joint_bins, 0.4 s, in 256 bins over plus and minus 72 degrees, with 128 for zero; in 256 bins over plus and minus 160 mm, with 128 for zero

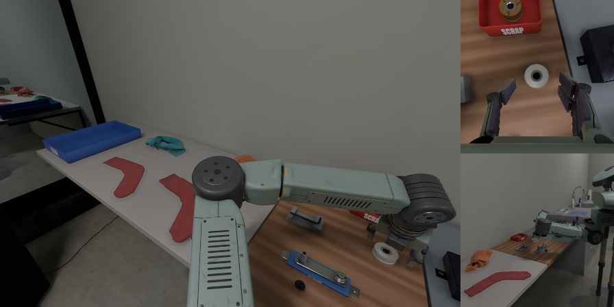R joints -23 105 85 113 97 74 -59, 687 -317 66, 38 -25 -89, -56 -83 -1, 78. Torso joints 585. Base. Camera 246 18 524, 87 18 -46, 20 -98 0

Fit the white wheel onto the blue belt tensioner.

128 127 129 129 130 127 127 166 128 128 128 128
